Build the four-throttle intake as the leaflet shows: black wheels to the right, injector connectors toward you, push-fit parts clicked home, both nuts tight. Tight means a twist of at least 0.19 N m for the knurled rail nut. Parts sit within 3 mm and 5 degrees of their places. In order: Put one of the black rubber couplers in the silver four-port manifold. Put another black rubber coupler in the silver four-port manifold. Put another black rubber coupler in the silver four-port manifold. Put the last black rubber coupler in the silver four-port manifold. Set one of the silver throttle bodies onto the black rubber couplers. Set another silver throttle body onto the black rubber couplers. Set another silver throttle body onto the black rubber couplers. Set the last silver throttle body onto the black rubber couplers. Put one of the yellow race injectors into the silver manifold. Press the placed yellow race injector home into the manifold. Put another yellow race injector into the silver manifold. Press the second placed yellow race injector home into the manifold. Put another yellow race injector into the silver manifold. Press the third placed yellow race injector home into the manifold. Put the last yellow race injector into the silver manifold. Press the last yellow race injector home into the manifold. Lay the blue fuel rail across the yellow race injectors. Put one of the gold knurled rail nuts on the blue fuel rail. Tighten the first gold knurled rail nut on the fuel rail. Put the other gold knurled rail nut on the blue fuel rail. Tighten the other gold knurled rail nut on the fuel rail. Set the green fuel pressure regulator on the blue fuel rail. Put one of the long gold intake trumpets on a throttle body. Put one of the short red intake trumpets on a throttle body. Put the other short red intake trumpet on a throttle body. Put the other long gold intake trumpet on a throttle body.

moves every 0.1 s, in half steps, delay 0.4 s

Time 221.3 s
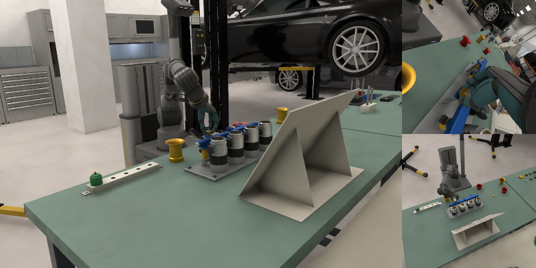C516 R504575517500600500575500566018t511522604i518553606m503553605e472530572

R500498500498660499500t504515496m500496499
R502498501497648498500i499489496
R503498499497636498500
R503498499496626500500
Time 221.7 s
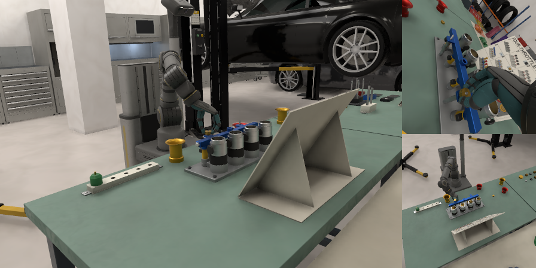C516 R505575517498600501600502496018t511523604i518553605m504553605e467519592

R503498499496622500500t504512497i499486496m500493498
R503498499496622500500
R504498498497632501500
R502498497496646502500
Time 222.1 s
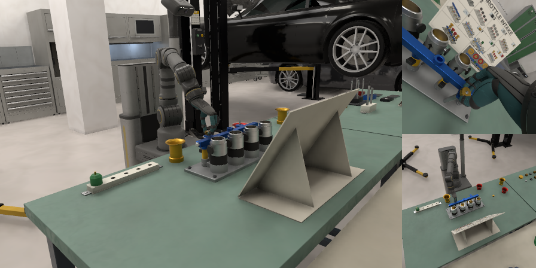C516 R504575517499600502557502418017t512525604i518555606m503554605e461515608

R500496496496656502500
R500496496495664504500
R499496497497666505500
R499498497498666503500
